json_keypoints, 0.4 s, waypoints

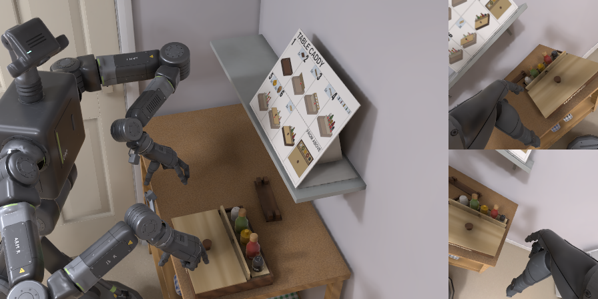R 438 -256 249, -6 8 -100, 98 21 -5, 72, tips 15 -12 123, 16 105 124, 7 44 74, -10 40 66, -21 39 60. L 331 62 233, 0 0 -100, -97 -23 0, 96, tips 15 13 123, 24 -104 125, 6 -106 125, -10 -40 66, -22 -39 60. Base. Camera 623 -1235 1468, -7 76 -64, 99 11 2
{"right": {"points": [445.7, -265.5, 368.9, 393.1, -266.3, 251.6, 482.8, -246.6, 247.3], "thumb": [15.3, -12.3, 123.0], "index": [15.6, 105.4, 123.7], "middle": [6.6, 43.7, 74.3], "ring": [-9.6, 39.9, 66.0], "little": [-21.1, 39.5, 60.1]}, "left": {"points": [330.7, 61.4, 352.6, 274.1, 48.3, 232.6, 387.1, 74.9, 232.6], "thumb": [15.3, 12.5, 122.8], "index": [23.8, -104.3, 124.8], "middle": [6.2, -105.9, 125.1], "ring": [-9.8, -40.2, 65.8], "little": [-21.5, -38.8, 59.7]}, "base": [0.0, 0.0, 0.000]}

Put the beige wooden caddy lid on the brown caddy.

{"done": true}
